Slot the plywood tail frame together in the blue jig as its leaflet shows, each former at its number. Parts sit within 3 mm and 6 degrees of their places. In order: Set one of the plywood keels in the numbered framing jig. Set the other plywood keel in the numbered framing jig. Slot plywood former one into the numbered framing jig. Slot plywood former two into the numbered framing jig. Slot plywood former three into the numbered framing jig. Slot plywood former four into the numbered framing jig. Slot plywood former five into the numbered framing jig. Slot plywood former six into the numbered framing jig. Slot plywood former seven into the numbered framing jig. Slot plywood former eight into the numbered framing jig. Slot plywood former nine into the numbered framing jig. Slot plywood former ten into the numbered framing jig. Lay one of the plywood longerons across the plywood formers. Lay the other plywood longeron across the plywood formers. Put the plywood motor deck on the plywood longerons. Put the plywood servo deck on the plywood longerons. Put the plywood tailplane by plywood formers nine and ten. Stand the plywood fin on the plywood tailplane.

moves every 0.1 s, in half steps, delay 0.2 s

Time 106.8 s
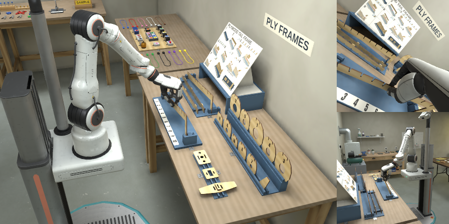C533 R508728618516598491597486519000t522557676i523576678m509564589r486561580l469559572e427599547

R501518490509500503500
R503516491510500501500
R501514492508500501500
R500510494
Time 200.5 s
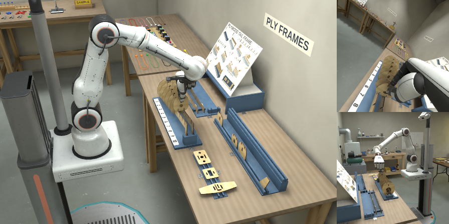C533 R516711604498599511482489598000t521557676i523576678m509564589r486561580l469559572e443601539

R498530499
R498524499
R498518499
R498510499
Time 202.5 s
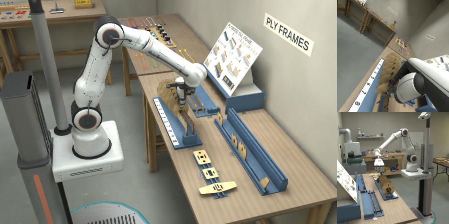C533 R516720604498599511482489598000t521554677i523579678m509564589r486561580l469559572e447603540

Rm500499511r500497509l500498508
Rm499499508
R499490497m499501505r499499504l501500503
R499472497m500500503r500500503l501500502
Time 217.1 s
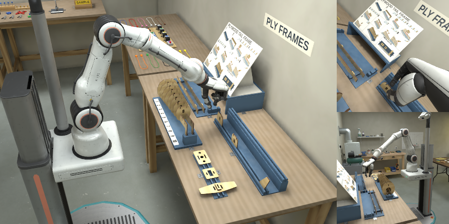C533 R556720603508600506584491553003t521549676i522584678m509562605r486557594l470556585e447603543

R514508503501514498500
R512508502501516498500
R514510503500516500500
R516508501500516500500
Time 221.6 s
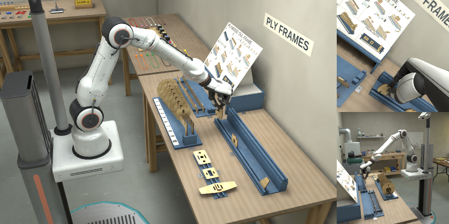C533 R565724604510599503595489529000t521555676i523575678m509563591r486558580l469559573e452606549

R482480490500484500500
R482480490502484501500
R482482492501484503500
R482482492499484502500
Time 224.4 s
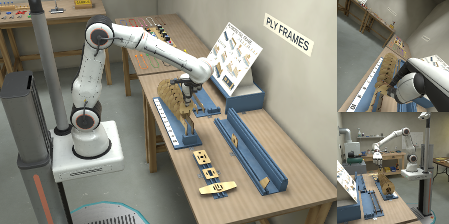C533 R522705584500599511482489598000t521555676i523575678m509564589r485561579l469559572e441600534

hold
hold
hold
R498506499
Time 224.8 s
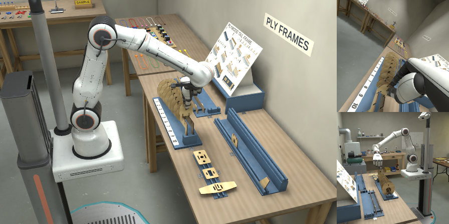C533 R522708584499599511482489598000t521555676i523575678m509564589r485561579l469559572e443601534

R497514501499498497500
R498518499
R498518499
R498524499
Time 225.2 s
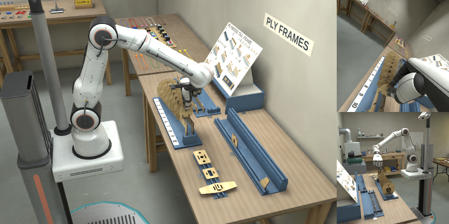C533 R522711584500599510481490598000t521555676i523575678m509564589r485561579l469559572e444601534

R498530499
R498528499
R498524499
R498518499
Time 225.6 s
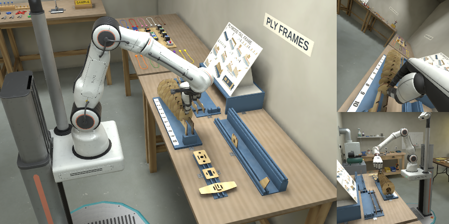C533 R522717584500599510481490598000t521555676i523575678m509564589r485561579l469559572e447602535

R498512499
hold
hold
R498498499
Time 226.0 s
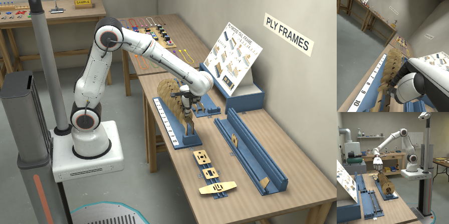C533 R522719585500599510481490598000t521555676i523575678m509564589r485561579l469559572e448603535

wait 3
Rt501508497i502491497
Rt500501500i500499500
Rt500499500i500501500
Rt500499500i500501500
Rt500498500i500502500
Rt500498500i499502500r501500500l499500500
Rt500494500i499508499m500498504r501499502l500498503
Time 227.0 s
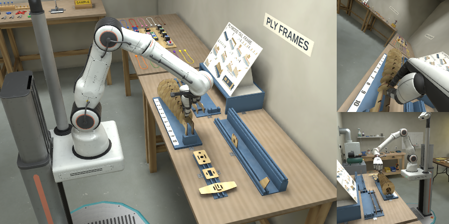C533 R522719585500599510481490598000t521553676i523577679m509564589r485561579l469559572e448602535

Rt500496500i499507499m500499506r501499505l500499505
Rt500498500i499505500m500499511r500496507l501497508
Rm500499508r499498508l501499505
R499492497m499501505l501501504
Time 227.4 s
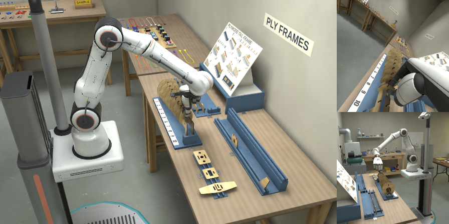C533 R522719585500599510481490598003t521549676i523582678m509563593r486560582l468558575e448602535

R499474497m499500503r500500506l501500502
R503460497500504500500m500500503r500500503l500500502
R515460493500514500500m500500503r500500503l500499502
R528472486502524501500m500500503
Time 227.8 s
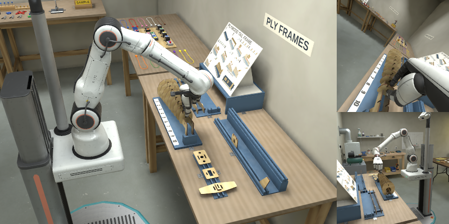C533 R522717584500599510481490598003t521549676i522584678m509563601r486557591l469557581e447602535

R539486484502530501500l501499501
R544498481500536500500l501499501
R547502480500538500500
R545504480501538498500
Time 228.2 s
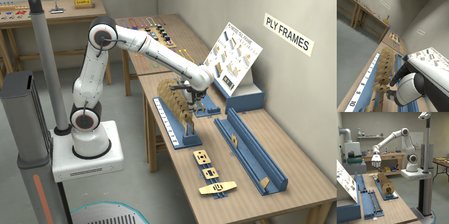C533 R528711582501599511497489599003t521549676i522584678m509562605r486557593l469556583e444601533

R544508481499536497500
R546510482499536497500
R546510482499538497500
R545512480501538498500
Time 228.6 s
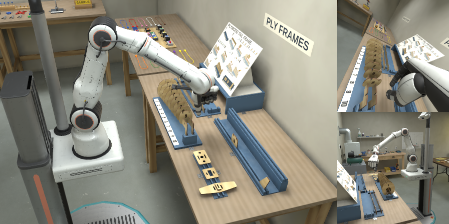C533 R538712578503599510525490596003t521549676i522584678m509562605r486557594l470556584e444601532

R545512480501538496500
R547514480499538496500
R546514482499538497500
R546514484499538497500
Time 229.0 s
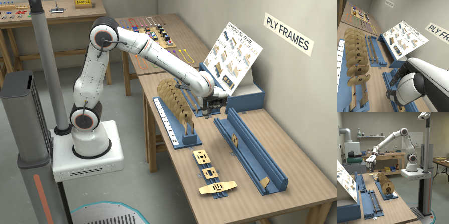C533 R549715574505599509551489585003t521549676i522584678m509562605r486557594l470556584e445601532

R546516482499538497500
R544518481499538497500
R546518482499538497500
R546518484499536497500
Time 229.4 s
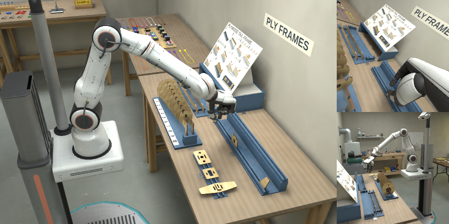C533 R560718570507599507573490568003t521549676i522584678m509562605r486557594l470556584e448602533

R546522484499536497500
R544522483497536497500
R536520487497530497500
R529516491499522497500
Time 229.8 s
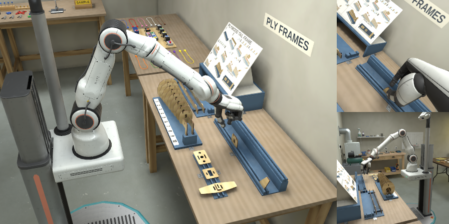C533 R571724565509600504590490542003t521549676i522584678m509562605r486557594l470556584e454605535

R524516491499520497500
R522524493499518497500
R517534493499516497500
R512536496499510497500
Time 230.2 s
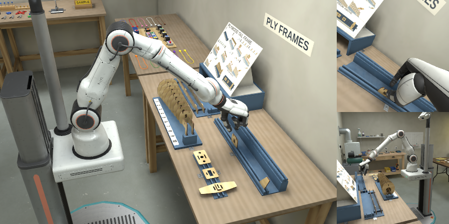C533 R578727563510599503596490527003t521549676i522584678m509562605r486557594l470556584e458607536

R504530499
R498526499498502499500
R496522499
R498518499
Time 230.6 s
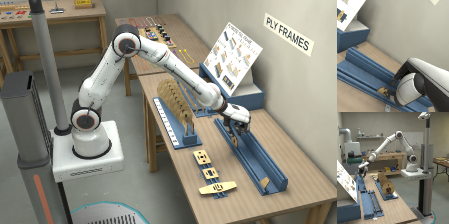C533 R581735562510599502598489519003t521549676i522584678m509562605r486557594l470556584e463610537

R500514500
R498508499
hold
hold
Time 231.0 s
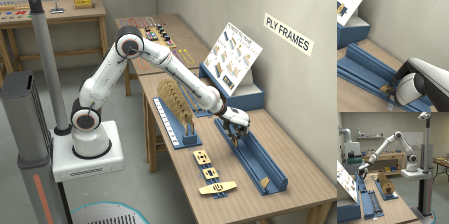C533 R581739562510599500598490519003t521549676i522584678m509562605r486557594l470556584e465612538

hold
R499498497
hold
R499498497500500500500t500504500i500496500
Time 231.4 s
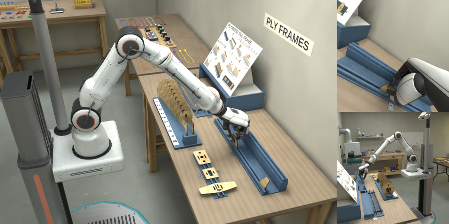C533 R581740562510599500598490519003t521549676i522584678m509562605r486557594l470556584e465612538

Ri500495500
R498498499t500504500i501495500
Rt500504500i501494500
Ri501495500
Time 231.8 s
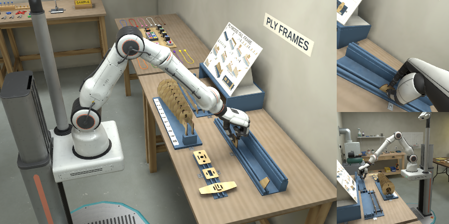C533 R581740562510599500598490519000t521552676i523580678m509562605r486557594l470556584e465612538

Rt500504500i500495500
Rt501503499i501495498m500500499
Rt501509497i502490496m500500496r500500496l501500497
Rt502514495i503485494m500499495l501501496
